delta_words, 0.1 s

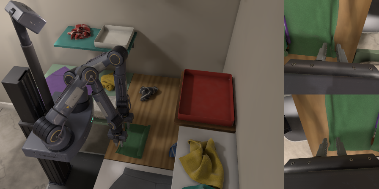R -171 1376 961, 2 100 -1, 98 -3 -22, 23. L -136 1376 1108, 3 100 -1, -97 3 22, 24. Base. Camera 2154, -1 70 72, 100 2 0

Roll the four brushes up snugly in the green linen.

R down 11 away 3 tipaway 0 L down 10 near 4 tipaway 0 B500500500
